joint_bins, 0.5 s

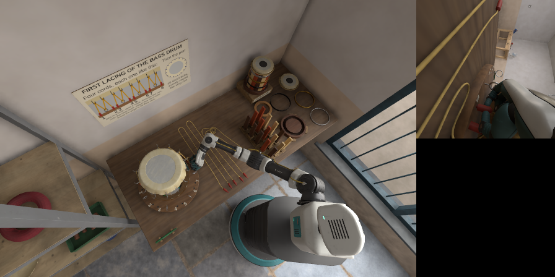R joints 46 30 53 86 -82 -149, 643 -325 41, 80 29 -53, -34 94 0, 1, tips 16 35 105, 19 57 108, 6 45 63, -10 43 56, -21 42 51. Torso joints 249. Base. Camera 533 39 1405, 0 -38 -92, -100 -9 3

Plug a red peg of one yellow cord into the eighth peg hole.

133 125 112 126 129 117 0 128 128 128 128 128 128 128 128 128 128 128 128 128 128 128 128 128 128 128
